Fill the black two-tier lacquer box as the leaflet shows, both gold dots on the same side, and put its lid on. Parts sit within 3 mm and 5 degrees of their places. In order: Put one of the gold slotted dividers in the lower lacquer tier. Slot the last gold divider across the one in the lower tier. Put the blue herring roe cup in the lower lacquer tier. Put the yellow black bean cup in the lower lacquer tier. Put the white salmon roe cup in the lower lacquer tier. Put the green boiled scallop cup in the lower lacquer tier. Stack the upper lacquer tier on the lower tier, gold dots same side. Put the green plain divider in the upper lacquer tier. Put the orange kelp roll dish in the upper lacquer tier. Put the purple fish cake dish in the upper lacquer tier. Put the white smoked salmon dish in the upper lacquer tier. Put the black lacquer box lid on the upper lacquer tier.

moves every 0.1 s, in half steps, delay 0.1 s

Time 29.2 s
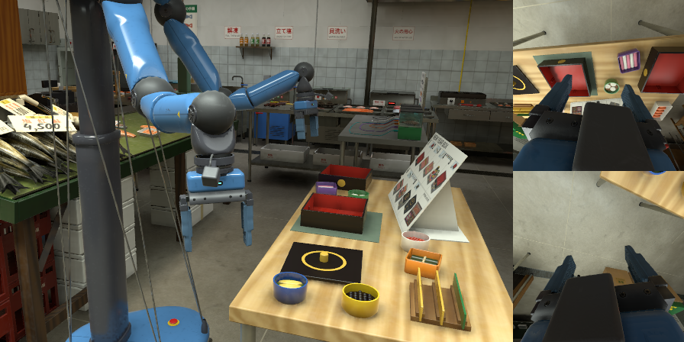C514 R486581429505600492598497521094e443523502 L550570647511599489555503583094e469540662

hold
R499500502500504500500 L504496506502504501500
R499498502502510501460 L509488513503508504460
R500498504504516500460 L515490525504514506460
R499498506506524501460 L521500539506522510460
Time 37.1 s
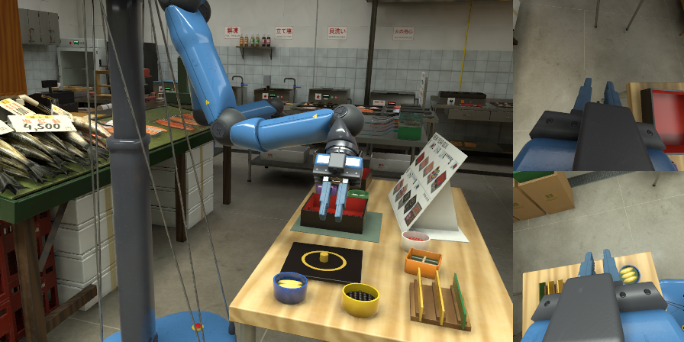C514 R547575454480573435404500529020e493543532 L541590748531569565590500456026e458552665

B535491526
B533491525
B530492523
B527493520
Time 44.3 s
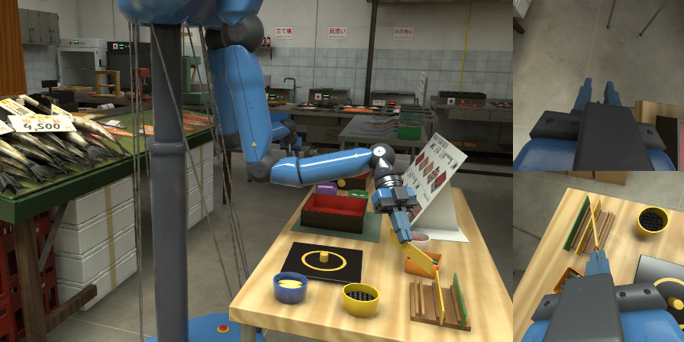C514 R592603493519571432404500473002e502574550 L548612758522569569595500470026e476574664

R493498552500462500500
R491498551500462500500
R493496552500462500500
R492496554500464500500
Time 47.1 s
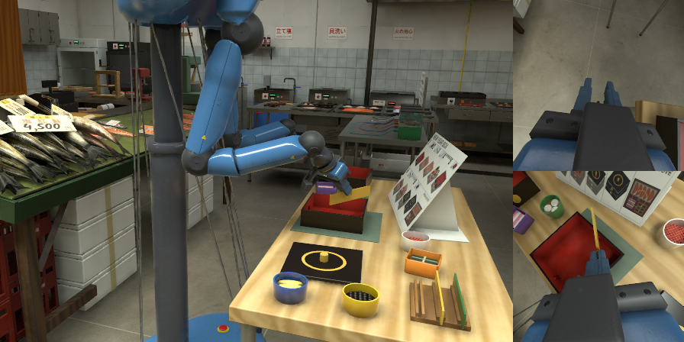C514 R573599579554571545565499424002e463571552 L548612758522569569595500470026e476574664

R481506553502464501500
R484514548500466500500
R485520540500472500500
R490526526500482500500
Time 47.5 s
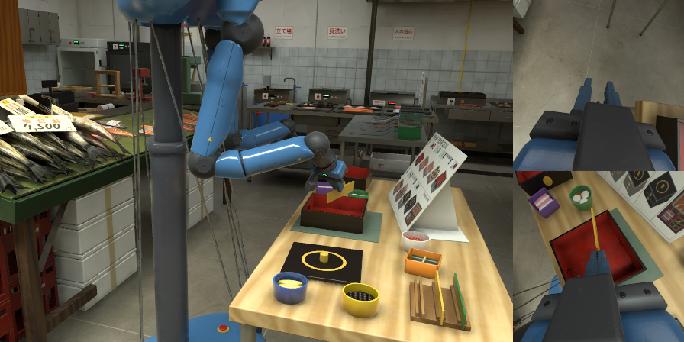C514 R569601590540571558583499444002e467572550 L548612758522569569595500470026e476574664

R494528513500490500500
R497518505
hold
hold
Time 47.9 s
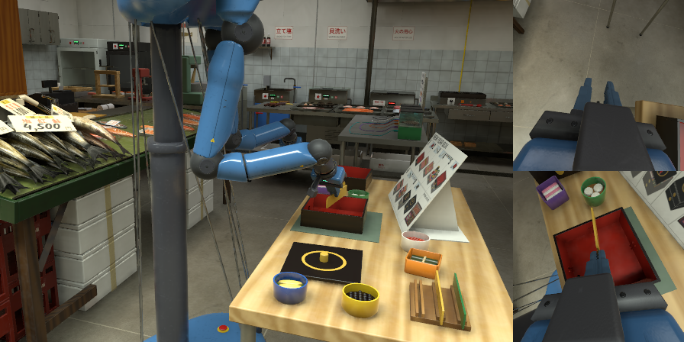C514 R568606592536571561586500450002e468572550 L548612758522569569595500470026e476574664

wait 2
R499502497
R497506496500498500500
R497508496
R499508497
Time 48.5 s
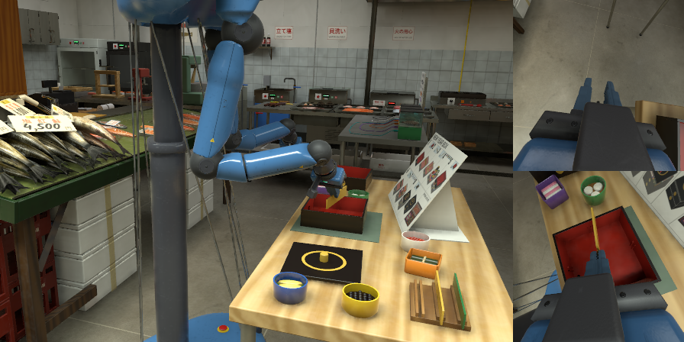C514 R568607592535571561587500450002e468572550 L548612758522569569595500470026e476574664

R498510499
R498510499502498501500
R500508500502492501500
R503506499500486500500
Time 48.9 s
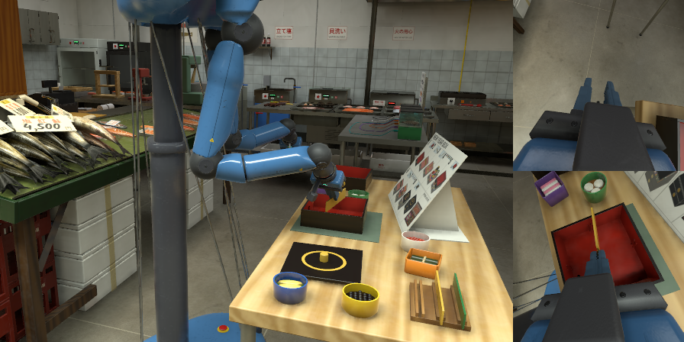C514 R567609592534571562587500452002e468572551 L548612758522569569595500470026e476574664

R503506499500480500500
R503508499500478500500
R504508497500480500500
R501508498500486500500
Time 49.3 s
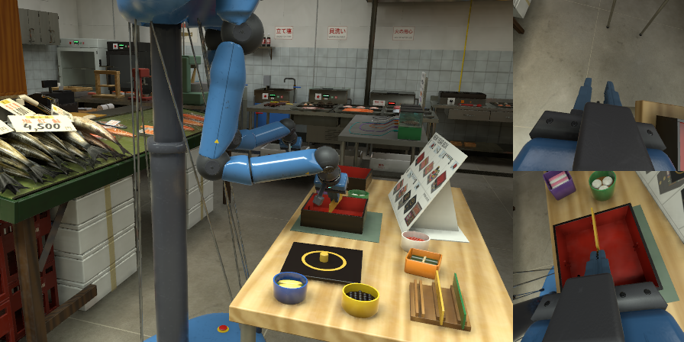C514 R568611592525571566594500465002e474573552 L548612758522569569595500470026e476574664

R500510500
R499510502500498500500
R500510500
R500510500
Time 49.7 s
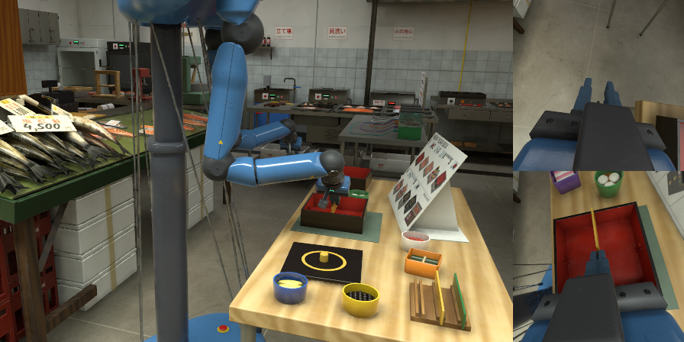C514 R568613592521570568595500470002e476574552 L548612758522569569595500470026e476574664

R500510500
R500510500
R500510500
R498508499
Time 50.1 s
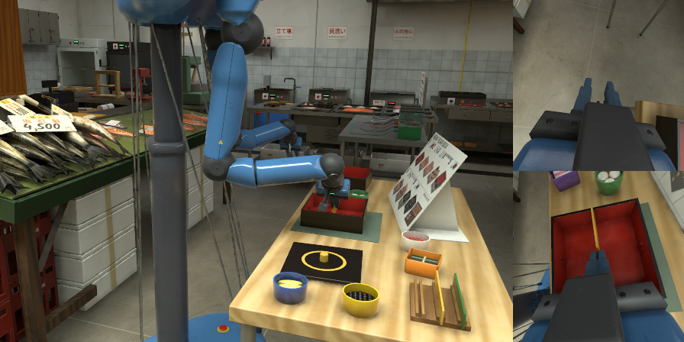C514 R568615592522570568595500469002e476574552 L548612758522569569595500470026e476574664

R498508499
R500510500
R500510500
R500510500
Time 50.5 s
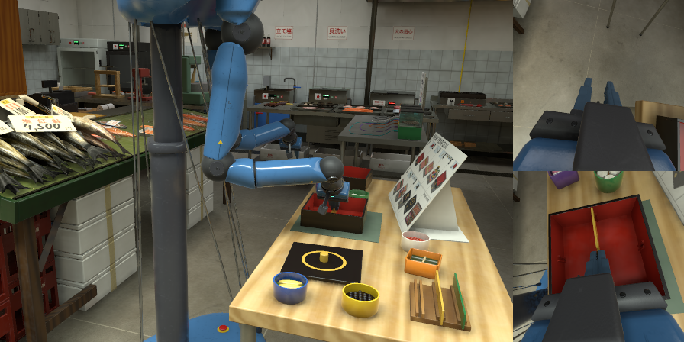C514 R568617592522570568595500469002e476574552 L548612758522569569595500470026e476574664

R500510500
R500508500
R500508500
R500510500
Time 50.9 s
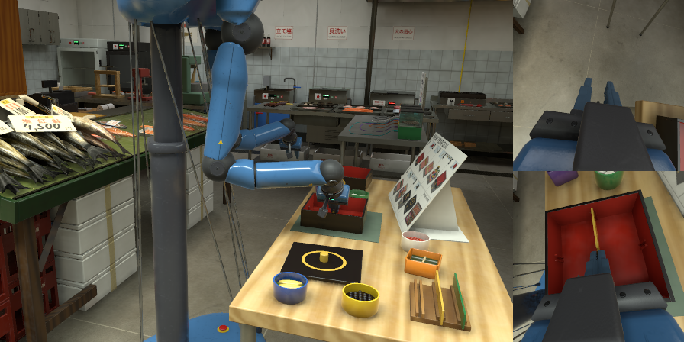C514 R568619592522570568595500469002e476574552 L548612758522569569595500470026e476574664

R500510500
hold
hold
hold
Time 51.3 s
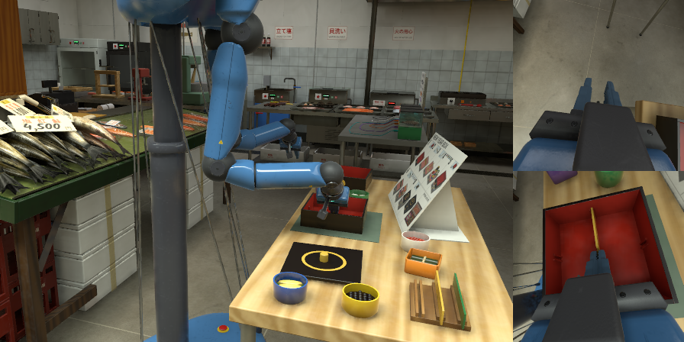C514 R568621592522571567595500469002e476574552 L547612758522569569595500470026e476574664

R500500500
hold
hold
hold
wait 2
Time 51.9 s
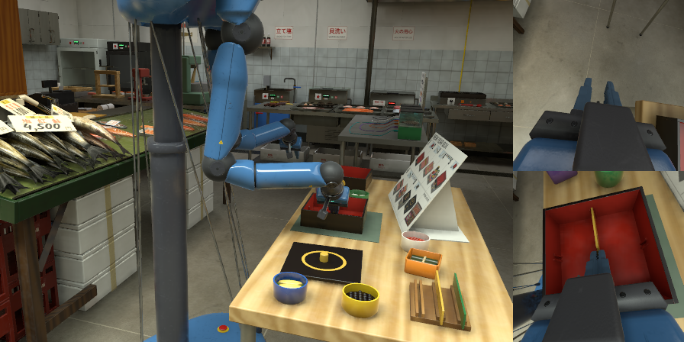C514 R568621592522571567595500469002e476574552 L548612758522569569595500470026e476574664

hold
hold
R500500500500500500513
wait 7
R500482500
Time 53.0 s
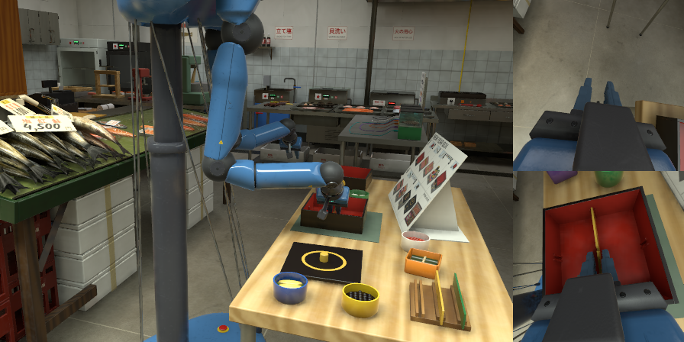C514 R568621592521571567595500469015e476574552 L548612758522569569595500470026e476574664

R501464498
R502450492500508500500
R508444484500516500504
R513458473500526500500
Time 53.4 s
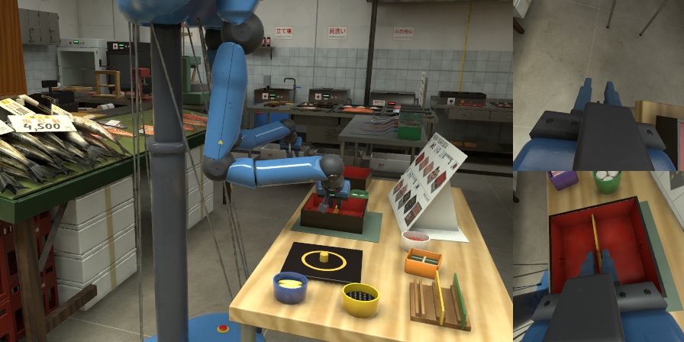C514 R569612590525571566594500465015e474573552 L548612758522569569595500470026e476574664

R520478463500534500500
R523490458500538500500
R521494457500538500500
R522496455500538500500
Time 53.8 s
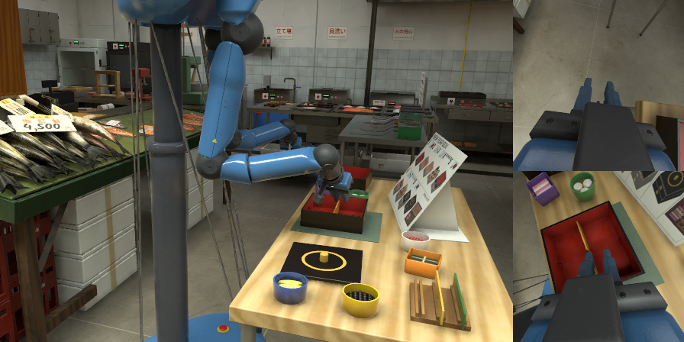C514 R573607582540571558582500443019e469572554 L548612758522569569595500470026e476574664

R522498453497538501500
R522500450497538501500
R520498450500538500500
R521498448500538500500
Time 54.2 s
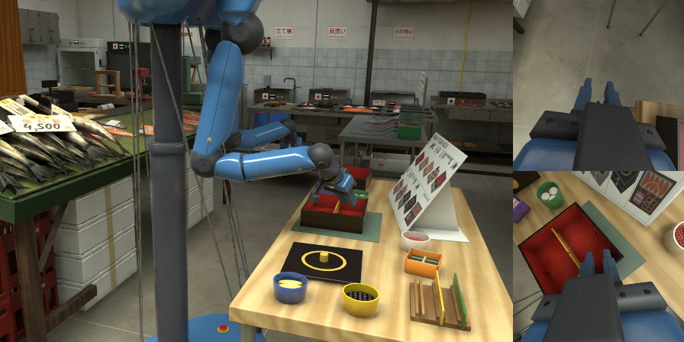C514 R578607571555571544562500422019e466571555 L548612758522569569595500470026e476574664

R521500446497540501500
R521500446497540501500
R520500445500538500500
R521498441500538500500
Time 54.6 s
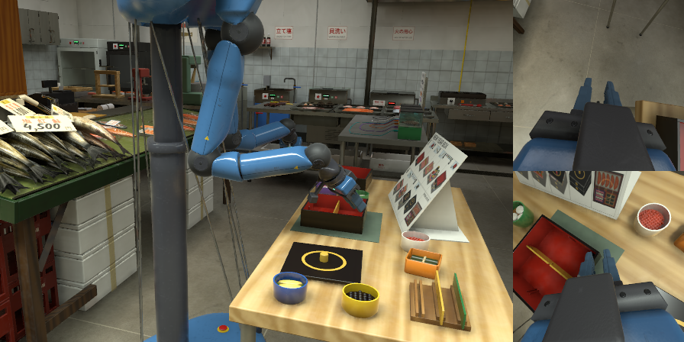C514 R582607560565572525537500407019e466571556 L548612758522569569595500470026e476574664

R520498441500538500500
R520500441499538502500
R518500440499538502500
R519498438500540500500
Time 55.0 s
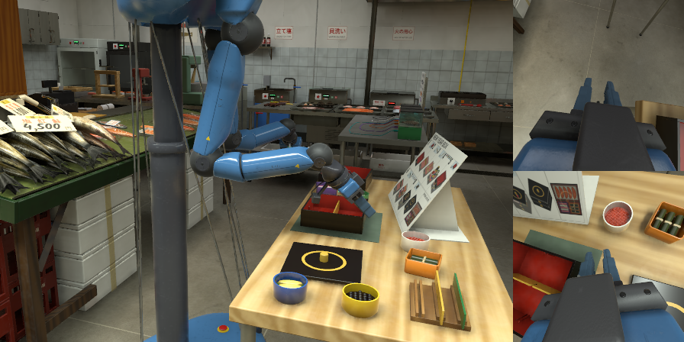C514 R587607547569572506509500400019e468572556 L548612758522569569595500470026e476574664

R517498437500540500500
R517498437497538501500
R516498439497538501500
R514498438500538500500
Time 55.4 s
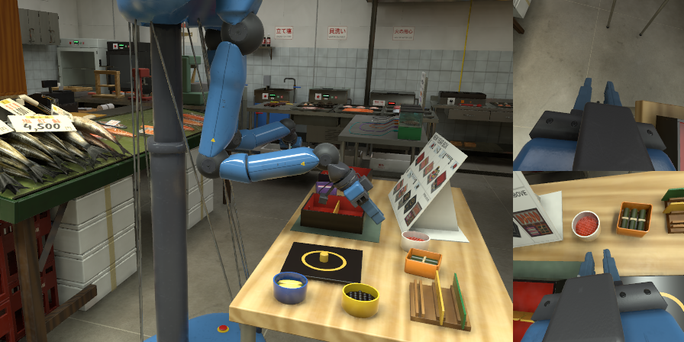C514 R591606533567573486479500402019e474573555 L548612758522569569595500470026e476574664

R514498438500538500500
R513500440499538502500
R513498440499538502500
R513498440500538500500
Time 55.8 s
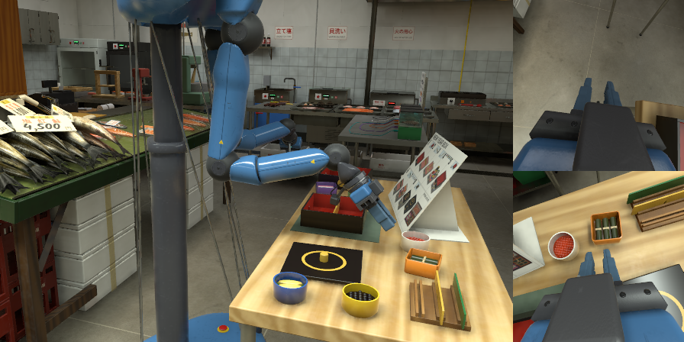C514 R594606519560573467452500412019e482575554 L548612758522569569595500470026e476574664

R512498442500540500500
R512498443499540502500
R512498443499538502500
R512498443502538501500
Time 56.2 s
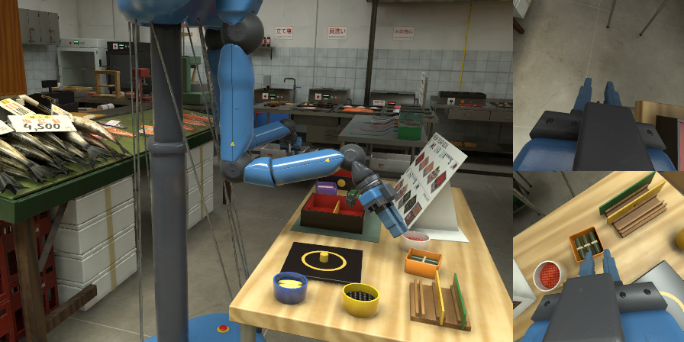C514 R597606506547573451428500430019e493575552 L548612758522569569595500470026e476574664

R511498445502538501500
R510498447500538500500
R509498449500538500500
R509496449500538500500
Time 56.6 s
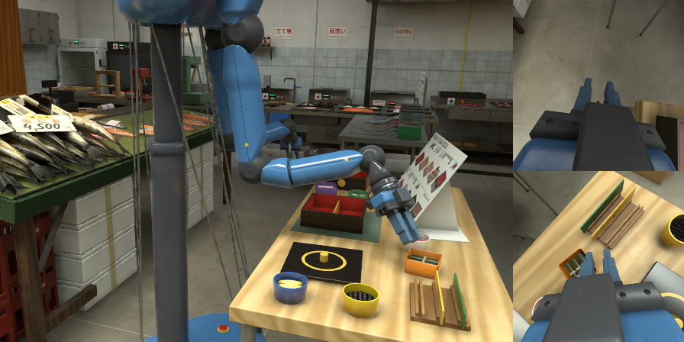C514 R599606494531574440411500454019e505574548 L548612758522569569595500470026e476574664

R510496452500538500500
R509498453500538500500
R509498453499538502500
R509498453502538501500
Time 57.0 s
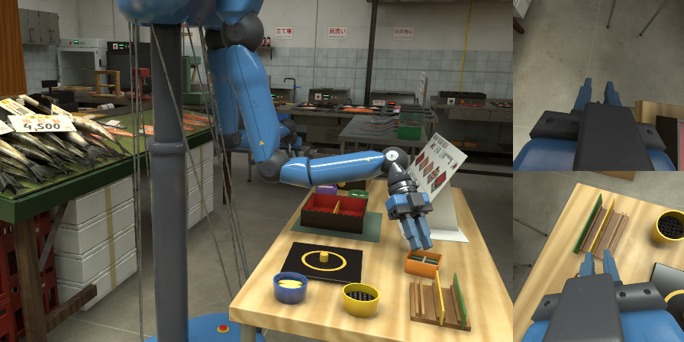C514 R601606483513574434402500482019e519570544 L548612758522569569595500470026e476574664

R510498456502538501500
R508500460500538500500
R507502461500538500500
R508506464500534500500
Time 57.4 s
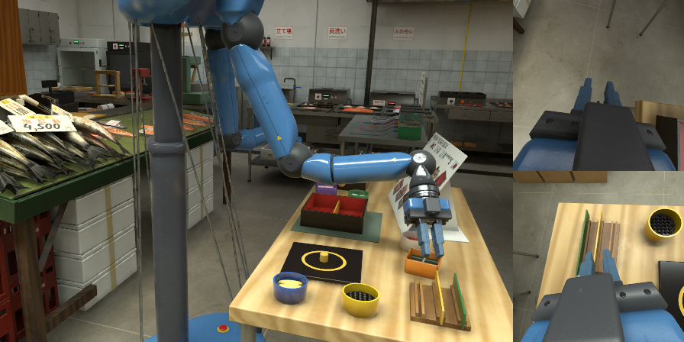C514 R603606474492574433401500511019e534563537 L548612758522569569595500470026e476574664

R508510470501528498500
R503516479503520499500
R503520490502510501500
R501512498500504500500
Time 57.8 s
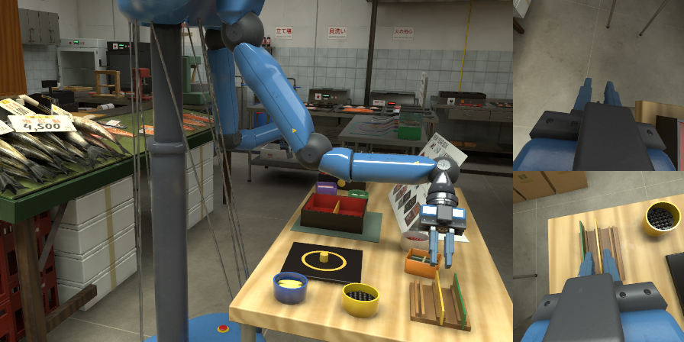C514 R604609468480575437405500530019e542557533 L548612758522569569595500470026e476574664

R500504500
hold
hold
hold
R500512500
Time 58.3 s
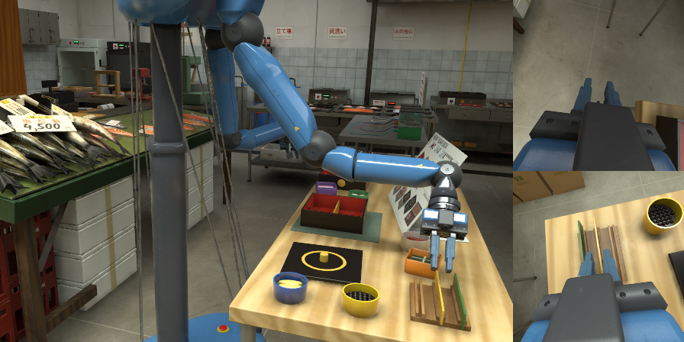C514 R605610468479574437405500531019e542557533 L548612758522569569595500470026e476574664

R500524500
R500534500
R502536501
R502530501
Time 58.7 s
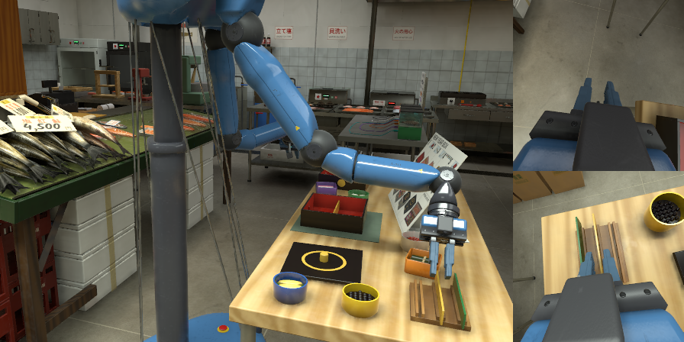C514 R605616468479574437405500531019e544556532 L548612758522569569595500470026e476574664

R500520500
R500510500
hold
hold
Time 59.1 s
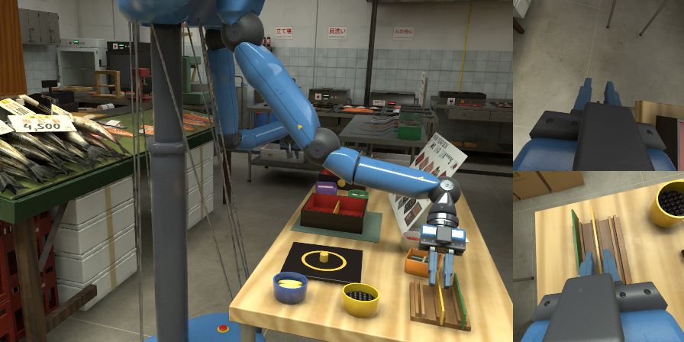C514 R605620468479574437405500531019e545555532 L548612758522569569595500470026e476574664

R498500499500500500480
hold
hold
hold
hold
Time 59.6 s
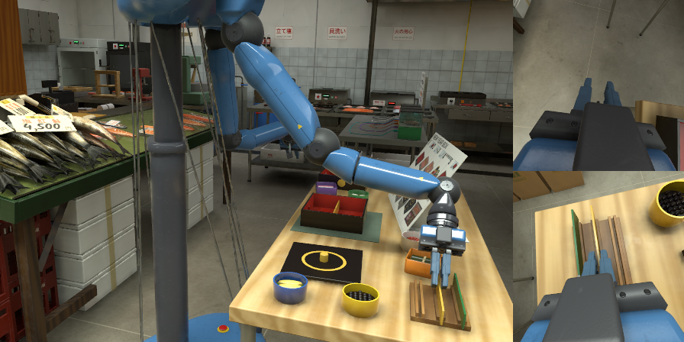C514 R605620468479574437405500531003e545555532 L548612758522569569595500470026e476574664

hold
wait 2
R500482500
R500464504
R495450520500494500500
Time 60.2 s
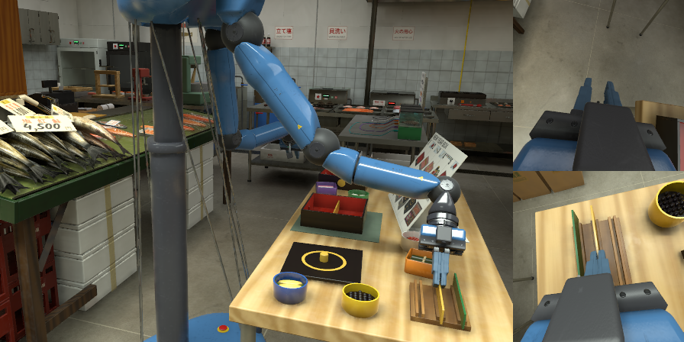C514 R605617468480575437405500531002e543556533 L548612758522569569595500470026e476574664

R488442539500488500500
R478448565500480500500
R470462585499474502500
R469476598499470502500
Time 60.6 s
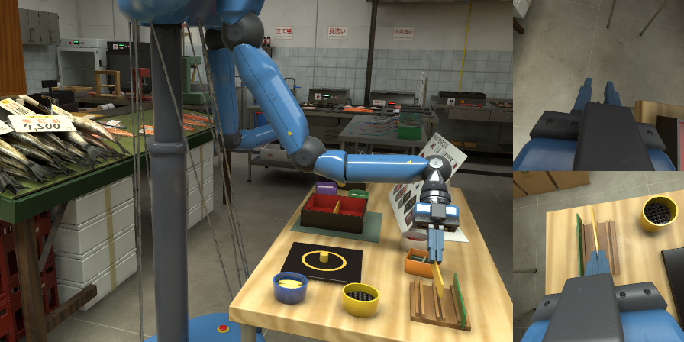C514 R602606479488575435402500519002e530566541 L548612758522569569595500470026e476574664

R469484603499470502500
R469492603500470500500
R469496603500468500500 L500500500
R469496603500468500500
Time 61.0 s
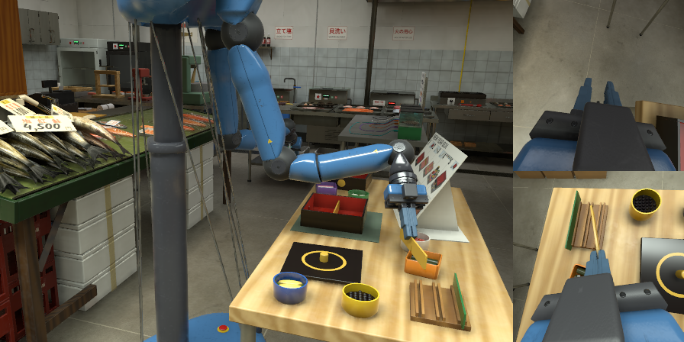C514 R595603501503575433400500496002e512572550 L548612758522569569595500470026e476574664

R469496603500468500500
R468496604500468500500
R470498605499468502500
R470498605501468503500
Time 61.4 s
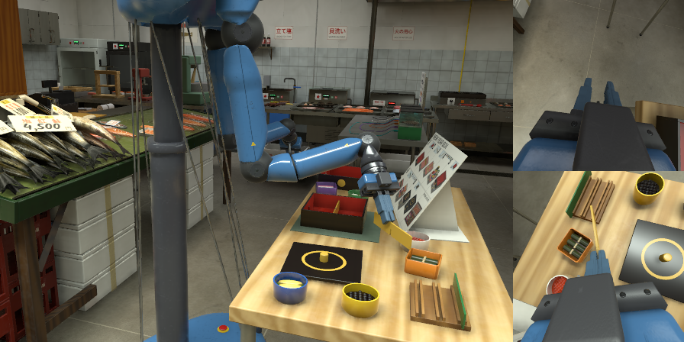C514 R588601524519574436404500472002e497575553 L548612758522569569595500470026e476574664

R470496605502468501500
R470496605500468500500
R470496605500468500500
R469496607502468501500
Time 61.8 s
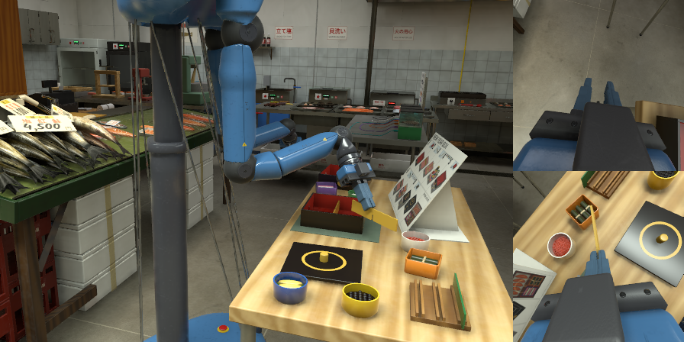C514 R581600547534574442414500449002e489575551 L548612758522569569595500470026e476574664

R469498607502468501500
R469498607502468501500
R469498607502468501500
R468502609500468500500
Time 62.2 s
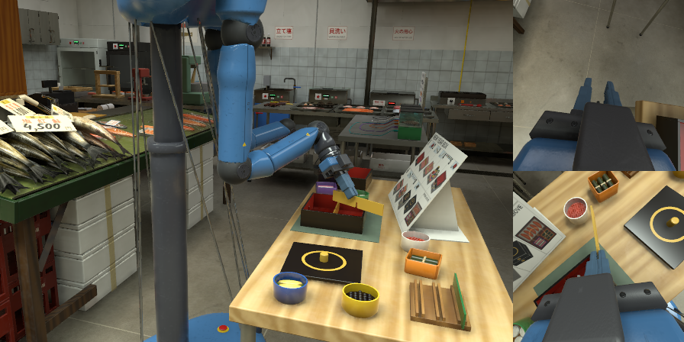C514 R574599570547574452428500430002e487575549 L548612758522569569595500470026e476574664

R469506607500468500500
R469514596502470501500
R475522579502476501500
R486528553502484501500
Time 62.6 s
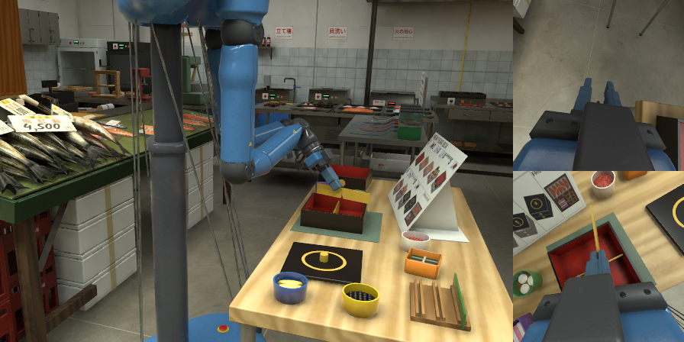C514 R567601591556574463446500416002e489575549 L548612758522569569595500470026e476574664

R493530528502492501500
R497520510
hold
hold
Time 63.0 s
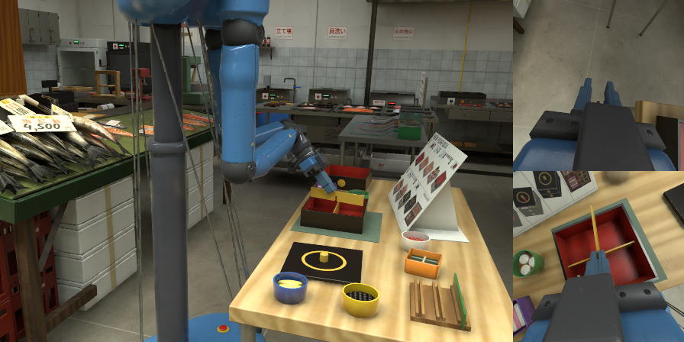C514 R566606597558574467450500413002e490575550 L548612758522569569595500470026e476574664

hold
hold
R500502500
R500506500
R500510500
